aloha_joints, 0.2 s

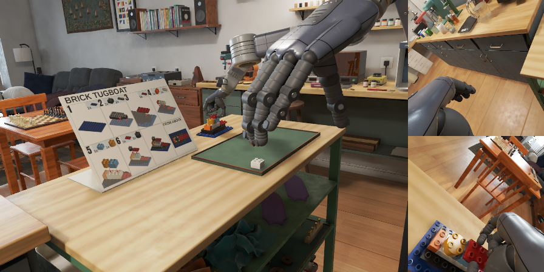R joints 34 79 104 65 -49 -54 -69, 344 -716 64, 0 0 -100, 65 -76 0, 16, tips 17 25 107, 17 68 108, 6 45 62, -10 43 56, -22 42 51. L joints 25 57 -13 98 22 -115 2, 535 284 295, 0 0 -100, -100 0 0, 96, tips 15 12 123, 21 -106 124, 4 -106 125, -13 -107 122, -28 -104 102. Torso joints 640. Base. Camera 731 606 396, -23 -93 -29, -96 26 -6
[0.438, 0.992, -0.230, 1.712, 0.378, -2.010, 0.035, 1.00, 0.015, 0.012, 0.123, 0.021, -0.106, 0.124, 0.004, -0.106, 0.125, -0.013, -0.107, 0.122, -0.028, -0.104, 0.102, 0.598, 1.379, 1.811, 1.143, -0.861, -0.942, -1.203, 0.17, 0.017, 0.025, 0.107, 0.017, 0.068, 0.108, 0.006, 0.045, 0.062, -0.010, 0.043, 0.056, -0.022, 0.042, 0.051, 0.640, 0.000, 0.000, 0.000]

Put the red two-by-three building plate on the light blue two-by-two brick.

[0.438, 0.990, -0.230, 1.714, 0.378, -2.009, 0.034, 1.00, 0.015, 0.012, 0.123, 0.021, -0.106, 0.124, 0.004, -0.106, 0.125, -0.013, -0.107, 0.122, -0.028, -0.104, 0.102, 0.601, 1.399, 1.828, 1.147, -0.883, -0.937, -1.211, 0.22, 0.017, 0.021, 0.108, 0.017, 0.072, 0.108, 0.006, 0.045, 0.062, -0.010, 0.043, 0.056, -0.021, 0.041, 0.051, 0.641, 0.000, 0.000, 0.000]
